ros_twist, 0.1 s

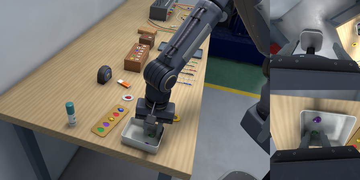R 456 -361 24, 0 0 -100, 70 -72 0, 30. L 445 -37 269, 0 0 -100, 0 -100 0, 110. Camera 787 -46 555, -49 -61 -63, -81 59 5

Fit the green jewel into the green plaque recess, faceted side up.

right_twist: {linear: {x: 0.001, y: -0.004, z: -0.023}, angular: {x: 0.00, y: 0.00, z: 0.00}}
right_gripper: {position: 0.030}
left_twist: {linear: {x: 0.000, y: 0.000, z: 0.000}, angular: {x: 0.00, y: 0.00, z: 0.00}}
left_gripper: {position: 0.110}
